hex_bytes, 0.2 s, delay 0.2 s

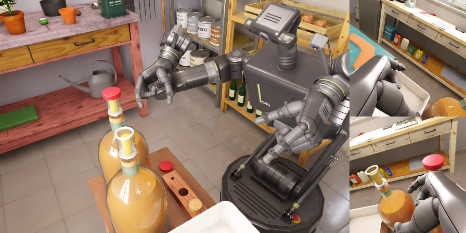R -70 419 641, 14 61 -78, -98 -1 -19, 44, tips 15 6 124, 15 87 125, 7 43 74, -10 40 64, -22 39 57. L 168 365 414, -80 59 8, 10 0 99, 72, tips 15 12 123, 15 -105 124, 6 -44 74, -10 -41 67, -22 -39 60. Camera 800, -2 59 80, 100 4 0

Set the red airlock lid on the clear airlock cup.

5C178B81881B7D17DF8A8800800800800800800800800800800800800800800800800800801800800800407800800800800800800800800800800800800800800800
